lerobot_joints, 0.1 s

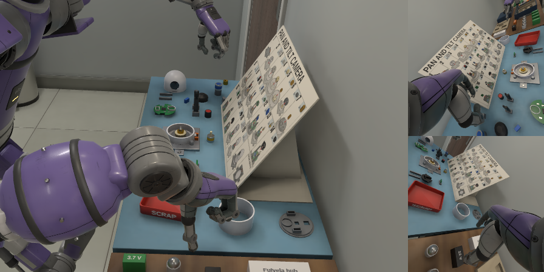R joints 75 65 -34 102 88 -66 -35, 540 -285 122, 17 -5 -98, 55 84 6, 48, tips 15 4 125, 15 90 126, 6 44 74, -10 40 66. L joints 135 93 -99 117 99 -58 -13, 442 344 158, 0 0 -100, -82 58 0, 13, tips 17 -27 107, 17 -67 108, 7 -43 74, -10 -40 66. Torso joints 352. Base. Camera 582 -783 633, -11 83 -55, 99 16 6
{"right_j1.pos": 75.0, "right_j2.pos": 65.1, "right_j3.pos": -34.3, "right_j4.pos": 102.2, "right_j5.pos": 88.1, "right_j6.pos": -65.7, "right_j7.pos": -35.2, "right_grip.pos": 50, "right_thumb_x.pos": 15.3, "right_thumb_y.pos": 3.6, "right_thumb_z.pos": 124.5, "right_index_x.pos": 15.2, "right_index_y.pos": 89.8, "right_index_z.pos": 125.6, "right_middle_x.pos": 6.1, "right_middle_y.pos": 43.6, "right_middle_z.pos": 74.4, "right_ring_x.pos": -9.6, "right_ring_y.pos": 40.2, "right_ring_z.pos": 65.6, "left_j1.pos": 135.3, "left_j2.pos": 93.3, "left_j3.pos": -99.5, "left_j4.pos": 117.2, "left_j5.pos": 99.0, "left_j6.pos": -57.7, "left_j7.pos": -13.3, "left_grip.pos": 13, "left_thumb_x.pos": 17.3, "left_thumb_y.pos": -27.1, "left_thumb_z.pos": 106.7, "left_index_x.pos": 17.4, "left_index_y.pos": -66.9, "left_index_z.pos": 107.8, "left_middle_x.pos": 6.6, "left_middle_y.pos": -43.2, "left_middle_z.pos": 73.7, "left_ring_x.pos": -9.7, "left_ring_y.pos": -40.4, "left_ring_z.pos": 65.9, "t1.pos": 351.8, "forward.pos": 0.0, "left.pos": 0.0, "turn_left.pos": 0.0}

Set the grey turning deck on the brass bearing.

{"right_j1.pos": 78.3, "right_j2.pos": 57.4, "right_j3.pos": -36.6, "right_j4.pos": 97.1, "right_j5.pos": 86.0, "right_j6.pos": -66.8, "right_j7.pos": -44.6, "right_grip.pos": 50, "right_thumb_x.pos": 15.3, "right_thumb_y.pos": 3.7, "right_thumb_z.pos": 124.5, "right_index_x.pos": 15.2, "right_index_y.pos": 89.9, "right_index_z.pos": 125.5, "right_middle_x.pos": 6.6, "right_middle_y.pos": 43.6, "right_middle_z.pos": 74.4, "right_ring_x.pos": -9.5, "right_ring_y.pos": 40.2, "right_ring_z.pos": 66.4, "left_j1.pos": 135.3, "left_j2.pos": 93.3, "left_j3.pos": -99.5, "left_j4.pos": 117.1, "left_j5.pos": 99.1, "left_j6.pos": -57.7, "left_j7.pos": -13.4, "left_grip.pos": 13, "left_thumb_x.pos": 17.3, "left_thumb_y.pos": -26.6, "left_thumb_z.pos": 106.7, "left_index_x.pos": 17.3, "left_index_y.pos": -67.4, "left_index_z.pos": 107.7, "left_middle_x.pos": 6.6, "left_middle_y.pos": -43.7, "left_middle_z.pos": 73.2, "left_ring_x.pos": -9.7, "left_ring_y.pos": -40.2, "left_ring_z.pos": 65.4, "t1.pos": 351.8, "forward.pos": 0.0, "left.pos": 0.1, "turn_left.pos": 0.0}
